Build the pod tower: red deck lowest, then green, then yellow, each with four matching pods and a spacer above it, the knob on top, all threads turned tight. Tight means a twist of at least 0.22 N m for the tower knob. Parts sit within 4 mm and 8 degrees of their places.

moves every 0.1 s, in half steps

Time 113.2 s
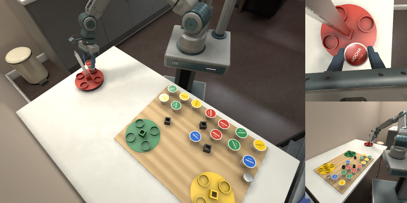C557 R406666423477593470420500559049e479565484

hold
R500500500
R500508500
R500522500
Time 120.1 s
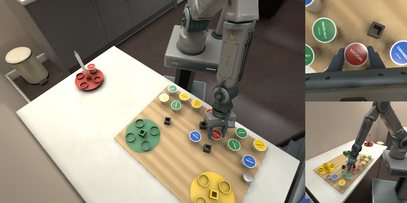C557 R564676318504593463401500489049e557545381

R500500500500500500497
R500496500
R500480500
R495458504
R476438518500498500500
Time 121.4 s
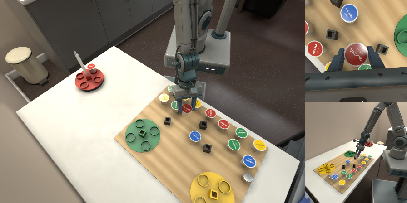C557 R533660342508593463402500479049e522531409

R403498571500492500500e419502579
R403498571500492500500e424506585
R403498571500492500500
R404496573500492500500
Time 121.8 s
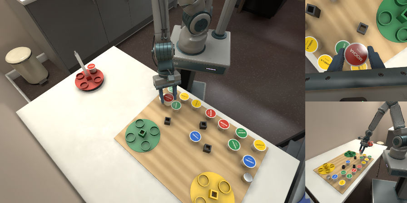C557 R514660357510593464404500473049e505533427

R403496571500492500500
R403496571500492500500
R403496571501492502500
R404496573500494500500
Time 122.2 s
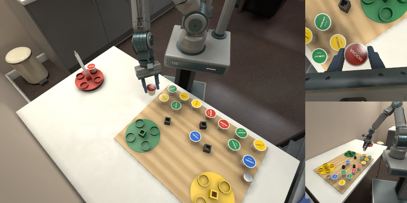C557 R493659373512593465406500466049e493539449

R405496570500494500500
R405498570500492500500
R405496570501492502500
R406496571501492502500
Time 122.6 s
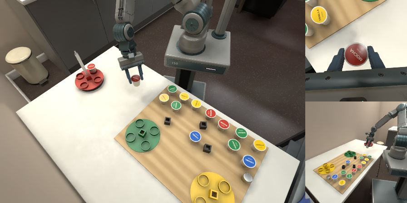C557 R476658385514593465408500461049e487547469

R406496571500492500500
R405498570500492500500
R405498570500492500500
R408496570501492502500
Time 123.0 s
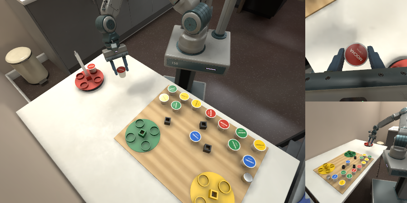C557 R457657399517593466410500456049e485557483

R408496570500492500500e487546542
R405496570500492500500e484548535
R405496570500492500500e482548526
R405496570501492502500e480544517
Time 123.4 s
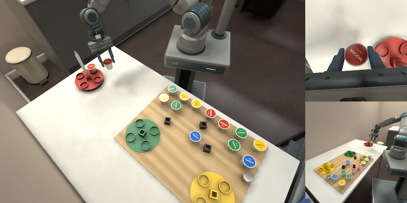C557 R438656414519592467413500451049e482566490

R405496567501494502500e476544508
R400496563501494502500e470546497
R398496557500494500500e465550487
R395498550500494500500e457554473
